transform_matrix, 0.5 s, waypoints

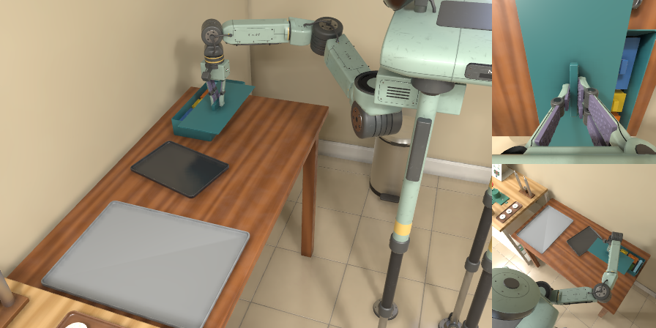R 777 -156 111, 0 0 -100, 100 0 0, 12. Base. Camera 96 1207 961, 32 -74 -60, -93 -36 -5
matrix: 0.003 1.000 0.000 0.777 1.000 -0.003 0.000 -0.156 0.000 0.000 -1.000 0.111; gripper: 0.012
base: 0.000 0.000 0.000

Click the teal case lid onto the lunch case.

matrix: 0.003 1.000 0.000 0.823 1.000 -0.003 0.000 -0.201 0.000 0.000 -1.000 0.112; gripper: 0.000
